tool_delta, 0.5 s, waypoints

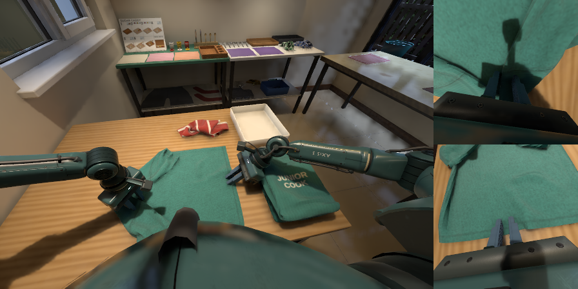R 48 498 303, -67 74 -11, -17 0 99, 13. L -264 498 219, 0 100 0, -40 0 -92, 28. Base. Head -10 46. Camera 1315, 0 72 69, 100 0 0

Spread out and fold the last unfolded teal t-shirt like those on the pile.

R495499503500499500500 L500506501500500500487 B500500500
